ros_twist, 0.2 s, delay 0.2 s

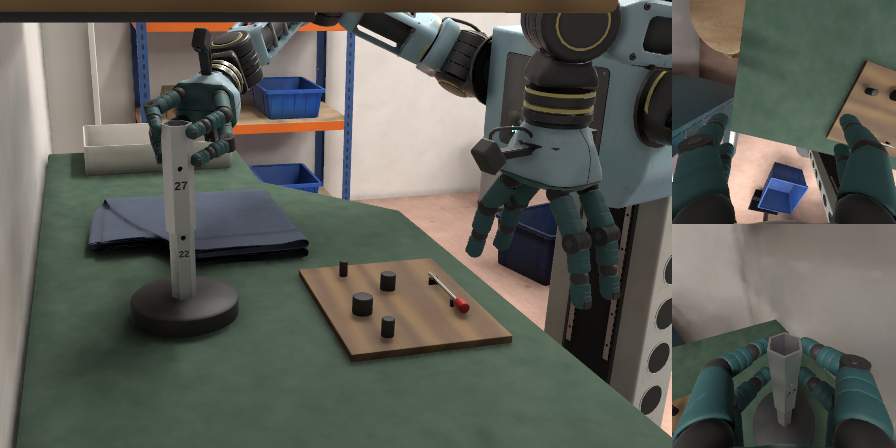R 681 -49 217, 66 69 -30, 72 -69 0, 26, tips 19 -20 131, 19 22 131, -19 22 131, -19 -21 131. L 486 334 165, 0 0 -100, 0 -100 0, 112, tips 19 66 131, 19 -66 131, -19 -66 131, -19 66 131. Camera 1014 790 436, -52 -79 -33, -84 54 3

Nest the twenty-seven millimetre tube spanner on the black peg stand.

right_twist: {linear: {x: 0.001, y: -0.002, z: -0.126}, angular: {x: 0.00, y: 0.00, z: 0.00}}
right_gripper: {position: 0.011}
right_thumb: {thumb_x: 0.000, thumb_y: 0.000, thumb_z: 0.000}
right_index: {index_x: 0.000, index_y: 0.000, index_z: 0.000}
right_middle: {middle_x: 0.000, middle_y: 0.000, middle_z: 0.000}
right_ring: {ring_x: 0.000, ring_y: 0.000, ring_z: 0.000}
left_twist: {linear: {x: 0.000, y: 0.000, z: 0.000}, angular: {x: 0.00, y: 0.00, z: 0.00}}
left_gripper: {position: 0.112}
left_thumb: {thumb_x: 0.000, thumb_y: 0.000, thumb_z: 0.000}
left_index: {index_x: 0.000, index_y: 0.000, index_z: 0.000}
left_middle: {middle_x: 0.000, middle_y: 0.000, middle_z: 0.000}
left_ring: {ring_x: 0.000, ring_y: 0.000, ring_z: 0.000}
